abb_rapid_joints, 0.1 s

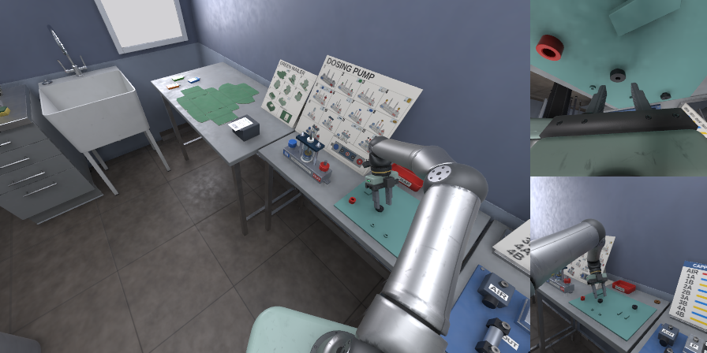R joints 26 67 36 66 -50 92 -16, 588 -155 45, -48 -31 -82, 53 -85 0, 44. Torso joints 577. Base. Camera 9 169 730, 65 17 -74, 25 -97 0
MoveAbsJ [25.8,67.2,36.3,65.5,-50.5,92.4,-16.2], vmax, fine, tool0;
g_MoveTo 44.4;
Set_torso [577.4];
Set_base [0.0,0.0,0.0];

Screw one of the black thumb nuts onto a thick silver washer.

MoveAbsJ [25.6,68.1,35.9,65.3,-50.6,91.5,-16.0], vmax, fine, tool0;
Set_base [0.0,0.1,0.0];
